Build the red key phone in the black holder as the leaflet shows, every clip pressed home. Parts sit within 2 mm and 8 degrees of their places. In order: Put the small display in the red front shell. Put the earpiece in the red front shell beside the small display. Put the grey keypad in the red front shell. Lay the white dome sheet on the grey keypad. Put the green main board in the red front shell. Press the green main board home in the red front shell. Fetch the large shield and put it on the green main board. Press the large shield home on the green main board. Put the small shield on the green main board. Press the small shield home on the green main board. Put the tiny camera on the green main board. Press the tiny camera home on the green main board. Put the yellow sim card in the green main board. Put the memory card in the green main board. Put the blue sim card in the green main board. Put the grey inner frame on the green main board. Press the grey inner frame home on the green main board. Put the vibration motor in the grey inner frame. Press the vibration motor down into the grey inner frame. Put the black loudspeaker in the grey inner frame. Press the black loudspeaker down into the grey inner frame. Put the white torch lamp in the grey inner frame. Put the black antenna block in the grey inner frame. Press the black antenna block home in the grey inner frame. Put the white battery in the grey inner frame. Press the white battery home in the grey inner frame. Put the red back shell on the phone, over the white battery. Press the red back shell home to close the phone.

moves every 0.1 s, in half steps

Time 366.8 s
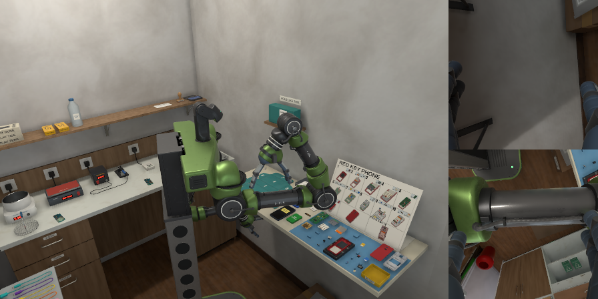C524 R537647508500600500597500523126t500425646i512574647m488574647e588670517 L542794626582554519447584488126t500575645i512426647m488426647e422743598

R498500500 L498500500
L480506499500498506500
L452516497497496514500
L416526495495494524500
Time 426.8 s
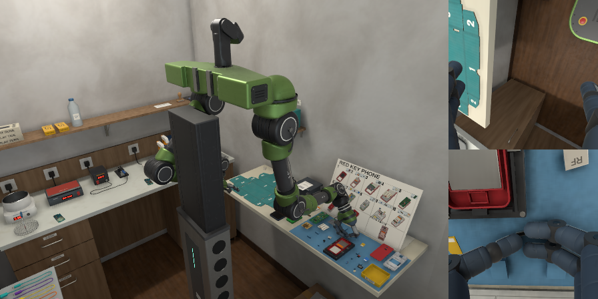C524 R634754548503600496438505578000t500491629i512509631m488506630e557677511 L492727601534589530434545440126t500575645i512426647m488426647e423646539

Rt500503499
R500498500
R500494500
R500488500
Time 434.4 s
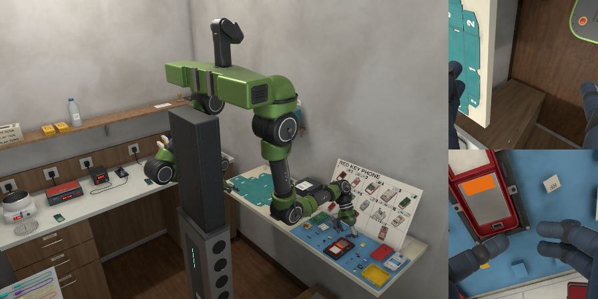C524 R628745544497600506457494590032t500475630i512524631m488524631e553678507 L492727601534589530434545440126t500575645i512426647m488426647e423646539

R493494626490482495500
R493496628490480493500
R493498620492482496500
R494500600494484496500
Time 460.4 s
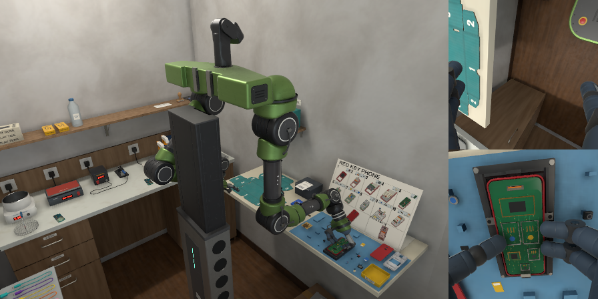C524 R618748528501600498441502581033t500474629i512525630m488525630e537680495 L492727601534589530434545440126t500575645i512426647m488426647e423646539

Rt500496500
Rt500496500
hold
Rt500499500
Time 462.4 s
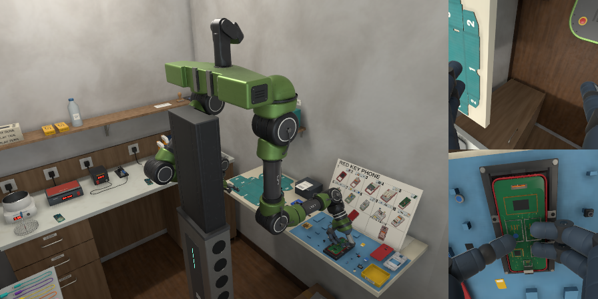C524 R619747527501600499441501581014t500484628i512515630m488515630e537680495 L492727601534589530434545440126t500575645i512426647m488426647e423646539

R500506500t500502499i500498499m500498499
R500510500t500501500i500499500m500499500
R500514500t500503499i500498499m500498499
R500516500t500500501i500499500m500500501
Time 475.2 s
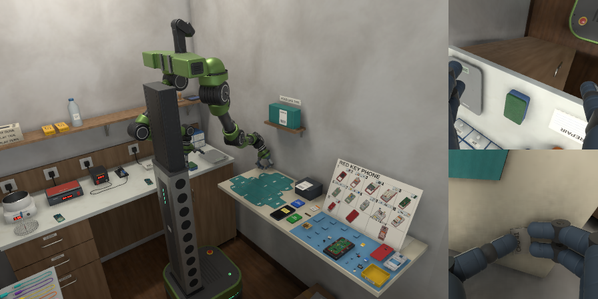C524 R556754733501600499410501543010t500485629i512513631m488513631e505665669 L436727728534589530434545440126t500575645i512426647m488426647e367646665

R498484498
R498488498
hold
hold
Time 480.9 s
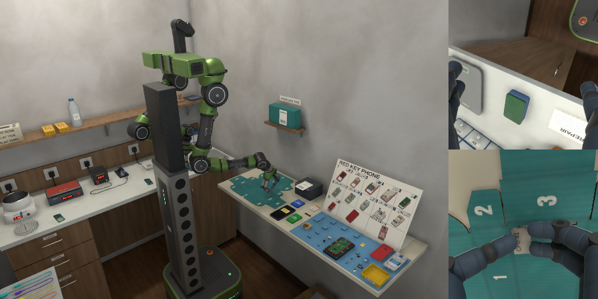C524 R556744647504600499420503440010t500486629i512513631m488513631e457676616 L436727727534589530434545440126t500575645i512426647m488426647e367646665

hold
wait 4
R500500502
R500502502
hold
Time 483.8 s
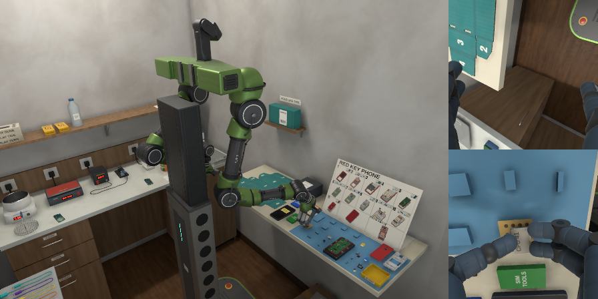C524 R593745563504600498420502440010t500486629i512513631m488513631e493676535 L473727643533589531434545440126t500575645i512426647m488426647e403646584

B488434500
B488437500
B489440500
B490445500
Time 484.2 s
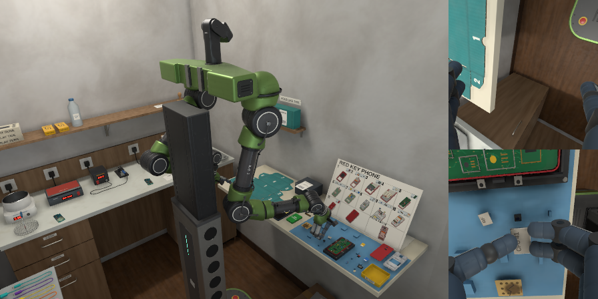C524 R603745539504600498420502440010t500486629i512513631m488513631e504676510 L484726619533589531434545440126t500575645i512426647m488426647e414646560

B491450500
B492457501
B493463501
B494470500
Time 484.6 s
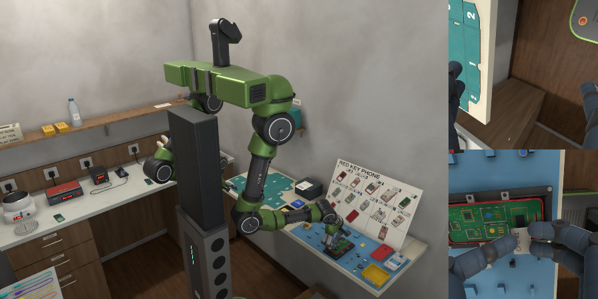C524 R610745525504600498420502440010t500486629i512513631m488513631e511676493 L490726604533589531434545440126t500575645i512426647m488426647e421646542

B496476500
R498498504 B497484500
B499492500
hold
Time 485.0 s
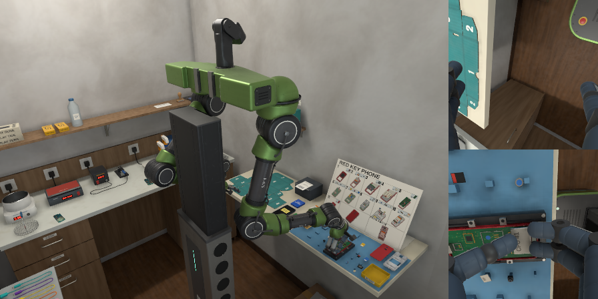C524 R613745518504600498420502440010t500486629i512513631m488513631e514676486 L493726597533589531434545440126t500575645i512426647m488426647e425646536

hold
hold
hold
hold
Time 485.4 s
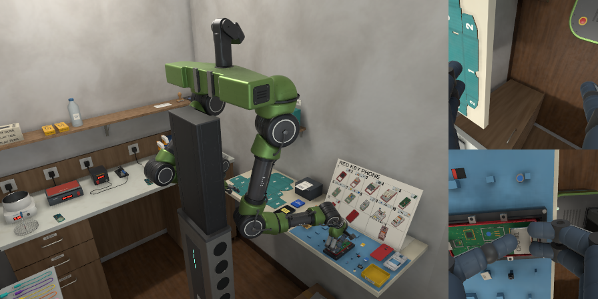C524 R613745519504600498420502440010t500486629i512513631m488513631e514676486 L493727599534589530434545440126t500575645i512426647m488426647e424646536

hold
R500506506
R499512514
R499518518500500502500
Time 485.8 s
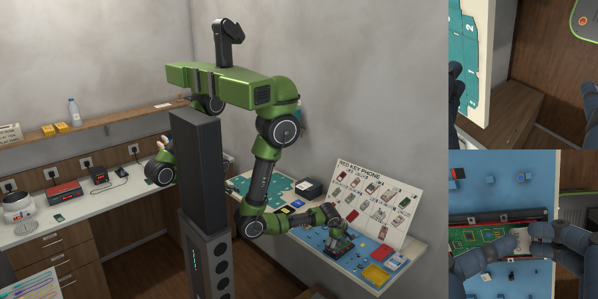C524 R613746519504600498420502440010t500486629i512513631m488513631e515676486 L493726598533589531434545440126t500575645i512426647m488426647e424646536

R499518514
R500514508
hold
hold
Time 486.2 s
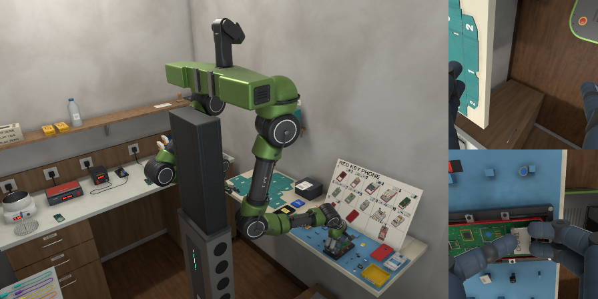C524 R613748521503600498420501440010t500486629i512513631m488513631e516677486 L493727598533589531434545440126t500575645i512426647m488426647e424646536

hold
hold
R500500502506500504500
R500500502509502511500
R500502502509502511500
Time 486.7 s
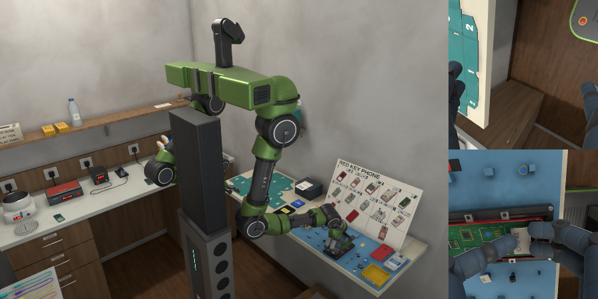C524 R613748521502600500420501440010t500486629i512513631m488513631e516677486 L493727598534589531434545440126t500575645i512426647m488426647e424646536

R500504502
hold
Rt500503498i500497498
R500500500t500501500i500499500m500499500
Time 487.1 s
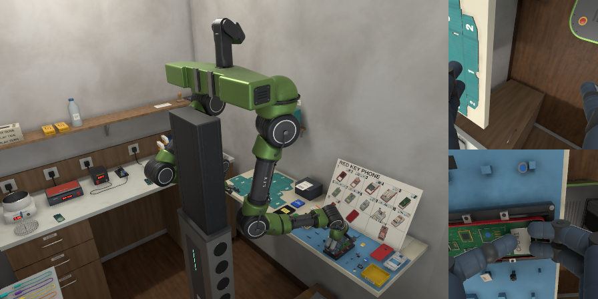C524 R612748521498600502419500441010t500486629i512513631m488513631e517677487 L493727598533589531434545440126t500575645i512426647m488426647e424646536

Rt500499500i500501500m500501500
Rt500498500i500502500m500503500
Rt500497500i500503500
Rt500498500i500503500m500503500
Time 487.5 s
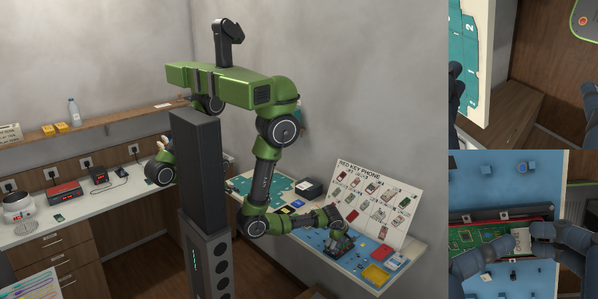C524 R612748521498600502419500441014t500483629i512515631m488515631e517677487 L493727598534589531434545440126t500575645i512426647m488426647e424646536

Rm500502499
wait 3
R500496500
R500490500500496500500i500499500
R500486502500476500500t500502499i500498499m500498499
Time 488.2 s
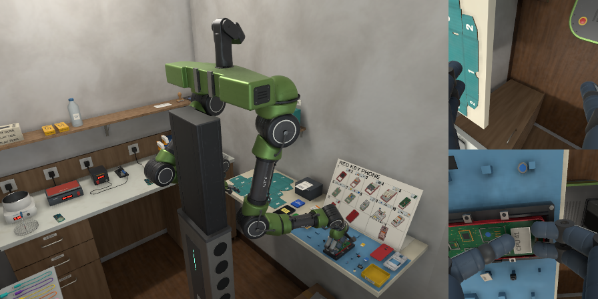C524 R612748521498600502420500440016t500483629i512516631m488517631e517677487 L493727598534589531434545440126t500575645i512426647m488426647e424646536

R500486502500452500500t500502500i500498500m500497500
R500488504500432498500t500502499i500498499m500499499
R500492504500420498500t500503499i500497499m500498499
R500496504500416498500t500501500i500499500m500499500
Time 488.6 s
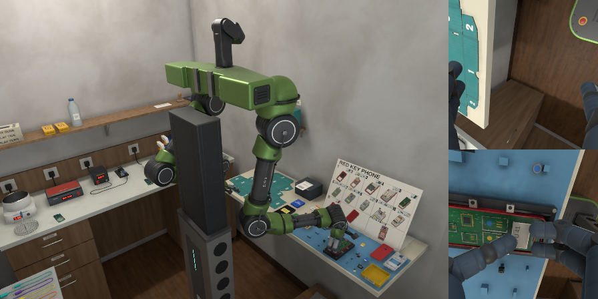C524 R612746521498600502435500424013t500485629i512514630m488515630e519678489 L493727598534589531434545440126t500575645i512426647m488426647e424646536

R500498506500414498500t500500501
R500500506500412498500m500500501
R498500504502412498500
R500500504502412498500
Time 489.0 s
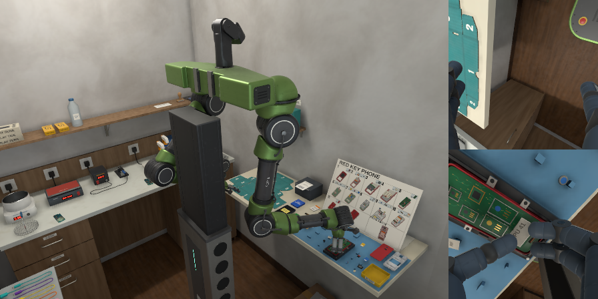C524 R612746522499600500481500402011t500485629i512513630m488514630e525679491 L493727598534589531434545440126t500575645i512426647m488426647e424646536

R500502504502412498500
R498502506500412500500
R498504504500412500500
R498506504500414500500
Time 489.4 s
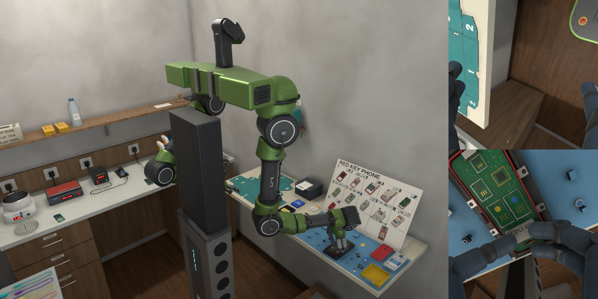C524 R612746523500600500527500404012t500485629i512513630m488514630e532680492 L493727598533589531434545440126t500575645i512426647m488426647e424646536

R498508504502422500500
R500508504502442500500
R500510502
R500512500
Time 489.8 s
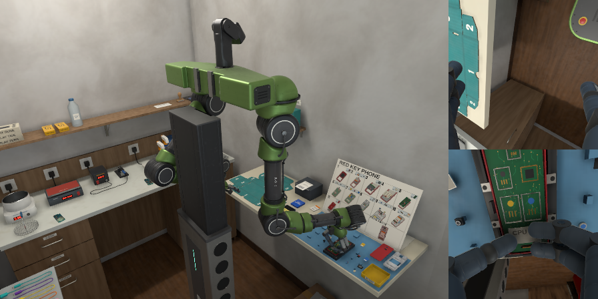C524 R612748523500600501558501419012t500485629i512513630m488514630e538680493 L493727598533589531434545440126t500575645i512426647m488426647e424646536

R498516500
R498518500
R498522500t500499501i500501500
R498524500
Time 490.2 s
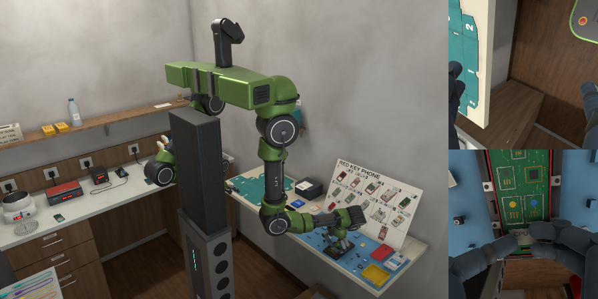C524 R612749523500600501560501420011t500486628i512514630m488514630e539680493 L493727598534589531434545440126t500575645i512426647m488426647e424646536

R500526498
Rt500498502m500500501
Rt500500501i500499500m500499500
Rt500501501i500498500m500498500
hold
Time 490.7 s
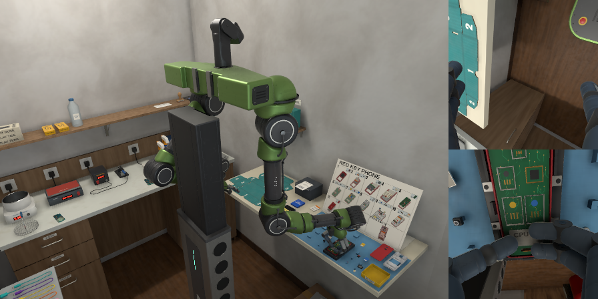C524 R612749523500600501560501420011t500486626i512514629m488514629e539680493 L492727598534589531434546440126t500575645i512426647m488426647e424646536

hold
R500512498i500499501m500499501
R500502498t500498502i500501501m500501501
R500494498t500495503i500504502m500503502
R500488498t500494503i500505502m500504502
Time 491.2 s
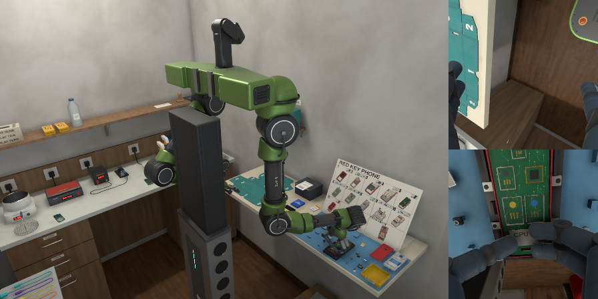C524 R612749523499600501560501420013t500485627i512515629m488515629e539680493 L493727598534589531434545440126t500575645i512426647m488426647e424646536

R500486498t500494503i500506502m500505502
R498488500500496500500t500498502i500501501m500501501
R498490508500474498500t500503499i500497499m500498499
R499490516500448494500t500503500i500497500m500497500
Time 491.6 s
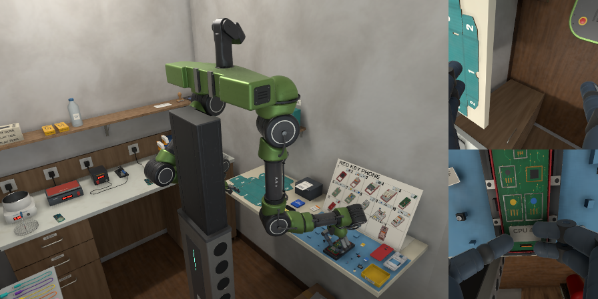C524 R612747524500600501564501423017t500482629i512517630m488517630e539680493 L493726598533589531434545440126t500575645i512426647m488426647e424646536

R503490522501430482500t500502499i500499499m500498499
R502492526502420472500t500501500i500499500m500499500
R500494526502418464500t500501500i500499500m500499500
R499494526500414462500t500499501i500501501m500501501
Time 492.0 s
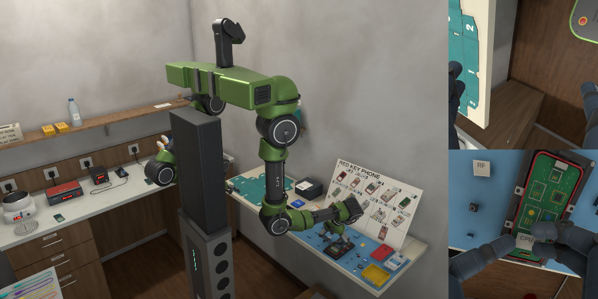C524 R612746527513599504589490455014t500484629i512515630m488515630e539680493 L493727598533589531434545440126t500575645i512426647m488426647e424646536

R499496524496412464500t500501500i500499500m500499500
R499496524494412466500t500500501
R501498522492410469500i500499500m500499500
R503498522490410473500
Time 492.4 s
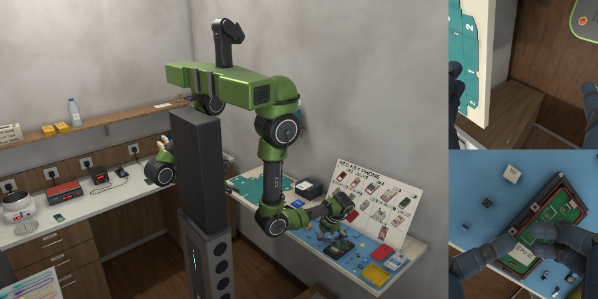C524 R613745531526596510596475494014t500484630i512515630m488515630e536680492 L493727598534589531434545440126t500575645i512426647m488426647e424646536

R503498522485408477500
R503498522483408481500
R503498520481408485500
R503498520479408489500
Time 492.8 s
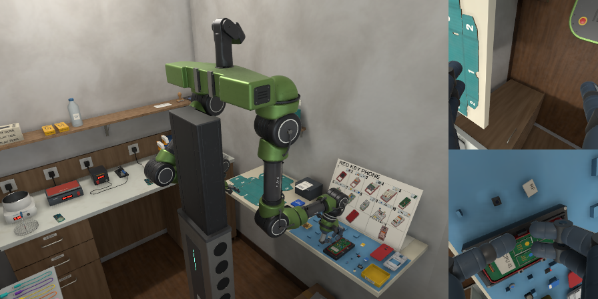C524 R613745534530594517582465546014t500484630i512515630m488515630e536680491 L493727598533589531434545440126t500575645i512426647m488426647e424646536

R503498520476408493500
R503498522474410497500
R505498522472410500500
R505498524470410504500
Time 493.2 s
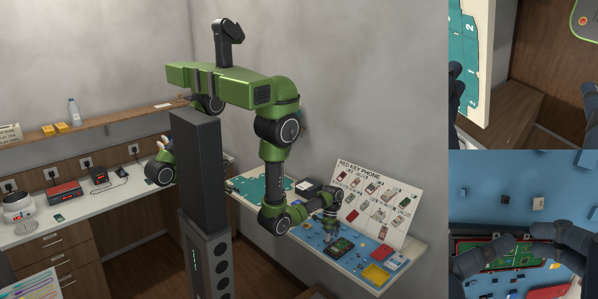C524 R614745538524596518550472582014t500484630i512515630m488515630e539680492 L493727598533589531434545440126t500575645i512426647m488426647e424646536

R505498524467412510500
R506498526465414514500
R506498528461416522500
R508498531460418526500
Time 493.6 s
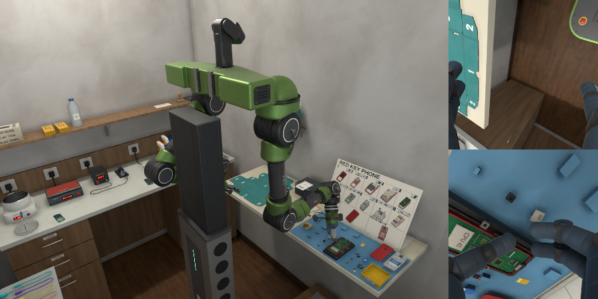C524 R614745541512599509514489598014t500484630i512515630m488515630e545680497 L493727598533589531434545440126t500575645i512426647m488426647e424646536

R506500530467416522500
R504500530475414515500
R502502526486410507500
R503502524494408502500
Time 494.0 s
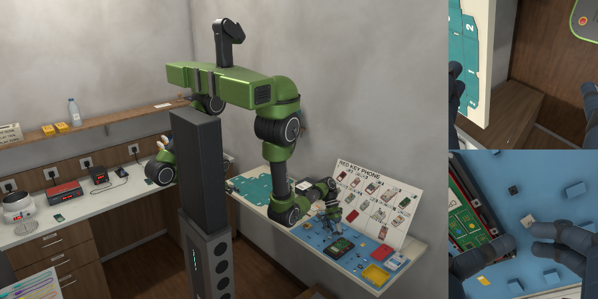C524 R615745546502600496464504593014t500484630i512515630m488515630e549679503 L493727598533589530434545440126t500575645i512426647m488426647e424646536

R501506522498414500500
R501508518498424498500
R501506514500446498500
hold
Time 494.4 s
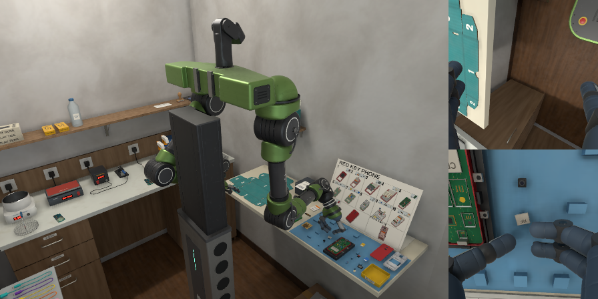C524 R616746548503600496432505573014t500484630i512515630m488515630e546680500 L493727598533589531434545440126t500575645i512426647m488426647e424646536

hold
hold
hold
hold
R494504496500502500500
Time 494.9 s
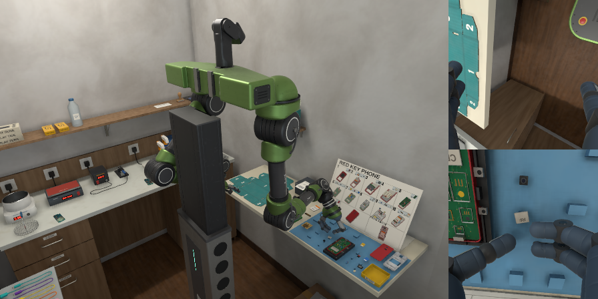C524 R616746549504600497430505571014t500484630i512515630m488515630e545680499 L493727598533589531434545440126t500575645i512426647m488426647e424646536

R490508491500504500500
R490514491
R492518494500504500500
R496520496
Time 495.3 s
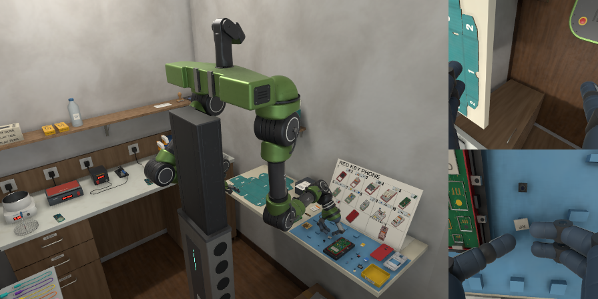C524 R614748548504600497431505572014t500484630i512515630m488515630e544680498 L493727598533589531434545440126t500575645i512426647m488426647e424646536

R498520498
R500516500
R500512500
hold
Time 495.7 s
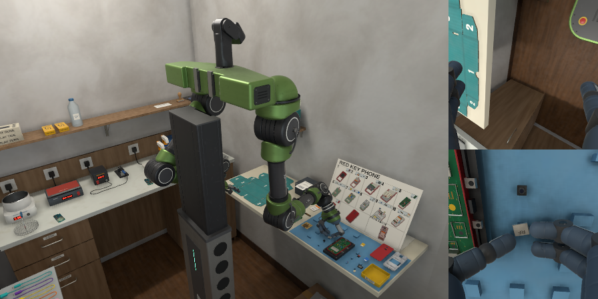C524 R614751548504600497431505573014t500484630i512515630m488515630e545680499 L493727598533589531434545440126t500575645i512426647m488426647e424646536

hold
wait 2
R500502500500498500500
R500504500
R500504500500496500500
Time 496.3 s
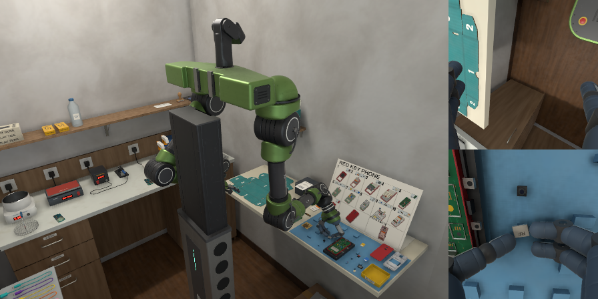C524 R614752548504600497431505572014t500484630i512515630m488515630e545680499 L493727598533589531434545440126t500575645i512426647m488426647e424646536

hold
hold
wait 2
Rt500506499i500495500m500495500
hold
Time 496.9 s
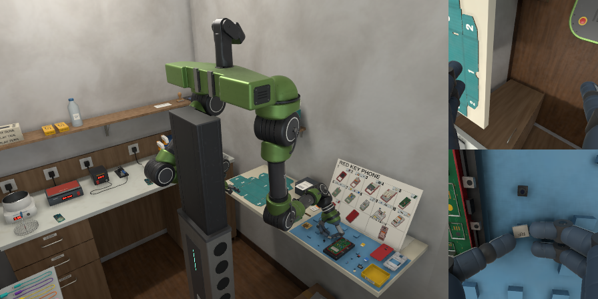C524 R614752548504600497430505571012t500485630i512514631m488514631e545680498 L493727598533589531434545440126t500575645i512426647m488426647e424646536

Ri500495500m500495500
Rt500505500i500495500m500495500
Rt500499500i500500499m500495500
Rt500500499i500500499m500495500
